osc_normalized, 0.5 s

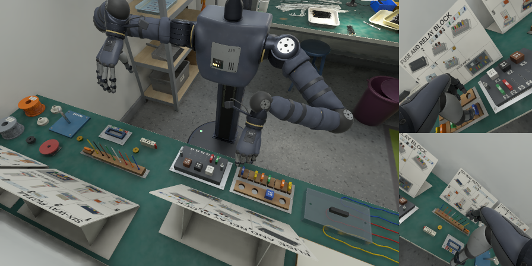R 439 -288 326, 0 0 -100, 100 0 0, 96, tips 15 -12 123, 21 106 124, 4 106 125, -13 107 122, -28 104 102. L 472 184 119, 0 0 -100, -100 0 0, 25, tips 15 -19 124, 15 -75 125, 6 -44 75, -10 -40 66, -21 -39 59. Base. Camera 905 204 796, -57 -24 -79, -37 93 -2

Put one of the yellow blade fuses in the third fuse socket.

[0.000, 0.000, 0.000, 0.000, 0.000, 0.000, -1.00, 0.000, 0.000, 0.000, 0.000, 0.000, 0.000, 0.000, 0.000, 0.000, 0.000, 0.000, 0.000, 0.000, 0.000, 0.000, 0.003, 0.423, -0.202, 0.000, 0.000, 0.000, 0.47, 0.000, 0.000, 0.000, 0.000, 0.000, 0.000, 0.000, 0.000, 0.000, 0.000, 0.000, 0.000, 0.000, 0.000, 0.000, 0.000, 0.000, 0.000]
